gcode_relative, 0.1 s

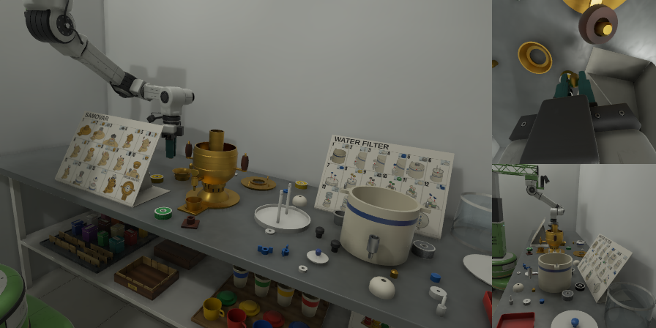R 576 -307 136, 0 0 -100, -91 -41 0, 19. Base. Camera -352 -1099 469, 86 42 -28, 46 -88 9

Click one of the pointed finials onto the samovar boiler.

G91 G1 X0.1 Y-1.4 Z11.3 A0.0 B0.0 C4.1 S0.0
